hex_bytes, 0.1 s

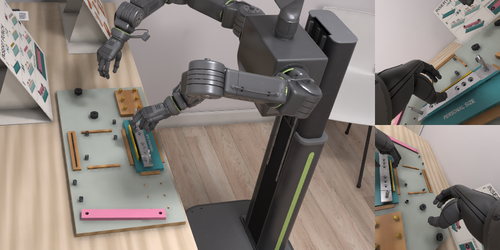R -116 1035 1531, 0 100 0, -58 0 -82, 30, tips 12 18 104, 20 60 105, 5 60 105, -9 33 55, -18 33 50. L 6 1118 1357, -29 96 -6, 91 29 29, 32, tips 12 -17 104, 20 -61 105, 5 -62 106, -8 -34 54, -18 -33 49. Base. Camera 1208, 8 62 78, 99 -14 0

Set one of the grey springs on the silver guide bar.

800800800800800800A2180080080080080080080080080080080080080080080078770E803800800800986800800800800800800800800800800800800800800800800800800
